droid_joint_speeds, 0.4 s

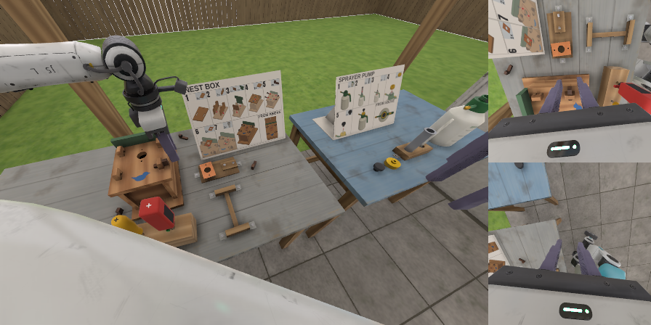R joints 131 59 -108 116 -63 98 127, 368 -264 328, 0 0 -100, -95 -32 0, 40. L joints 115 69 -116 115 -83 84 -5, 399 333 188, 0 -1 -100, -74 -67 0, 38. Torso joints 381. Base. Head 17 52. Camera 141 23 564, 59 18 -78, 29 -96 0

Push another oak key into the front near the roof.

[0.00, 0.00, 0.00, 0.01, 0.00, 0.00, 0.00, 0.68, -0.34, -0.66, 0.03, -0.32, -0.03, -0.33, 0.88, 0.71, 0.000, 0.000, 0.000, 0.000, 0.00, 0.00]
